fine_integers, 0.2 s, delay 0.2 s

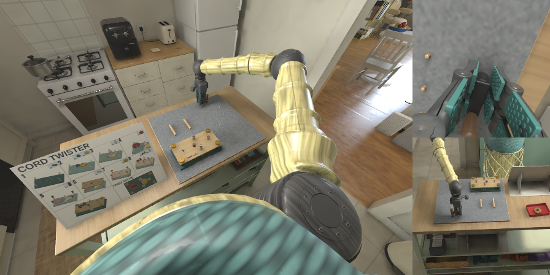R 842 -532 957, 0 0 -100, 99 -10 0, 19. Base. Head -36 50. Camera 114 -47 1594, 52 -38 -76, -59 -81 0
84222,-53223,95702,-23334,-21023,7,1898,0,0,0,-6291,8678

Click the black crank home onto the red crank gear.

79225,-48013,99504,-23337,-21014,39,3,-5,0,-4,-6285,8675
